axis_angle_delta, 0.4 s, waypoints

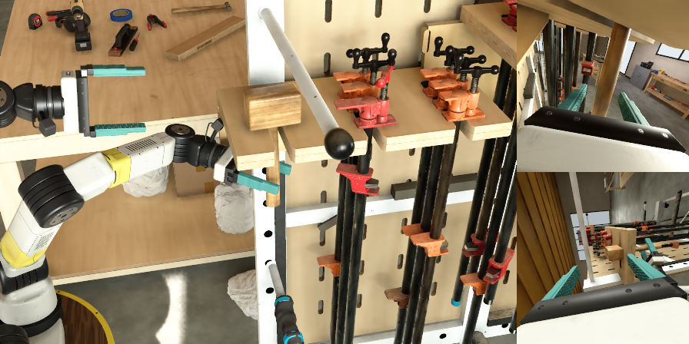R 436 -8 1608, 99 6 -13, -12 -14 -98, 105. L 728 47 1333, 83 -54 -15, -55 -84 0, 70. Camera 451 -1191 2256, 15 80 -58, 98 -19 -2

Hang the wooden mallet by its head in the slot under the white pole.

right position: 0.0 0.0 0.0
left position: -4.2 1.9 0.7
